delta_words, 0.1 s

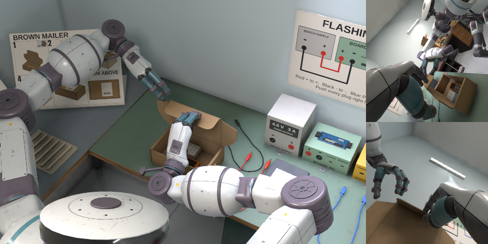R -14 1111 1172, 41 24 88, 13 -97 21, 2, tips 21 49 153, 29 71 155, 5 72 156. L -128 1091 1302, 55 82 -15, -40 41 82, 71, tips 22 -13 153, 30 -104 154, 6 -104 155. Base. Camera 1306, -3 69 72, 100 4 0

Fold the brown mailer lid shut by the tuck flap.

R down 16 tipnear 8 tipleft 5 open 1t500499500i500501500m500499499 L right 16 down 4 near 9 tipaway 0 close 6t500499500i500501500m500501500 B500500500
